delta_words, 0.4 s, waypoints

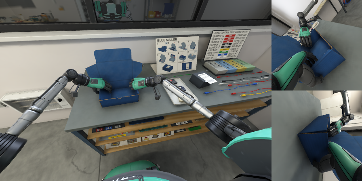R 2 468 491, -21 74 64, -97 -6 -25, 7, tips 15 38 123, 21 59 125, 4 60 125, -12 60 121, -27 60 109. L -212 459 427, 6 97 25, -98 11 -18, 54, tips 16 -18 124, 21 -89 125, 4 -86 125, -12 -80 122, -27 -73 109. Base. Head -12 41. Camera 497, 1 71 70, 100 -2 0

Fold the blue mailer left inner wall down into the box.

R right 1 down 13 away 1 tipaway 1 ccw 1 close 7t500505498i500499500m500500500r500499500l500499500 L left 8 down 7 away 14 tipaway 6 ccw 3 tipleft 12 close 4t499496500i500500500m500501500r500500500l500508500 B500501500 E503500
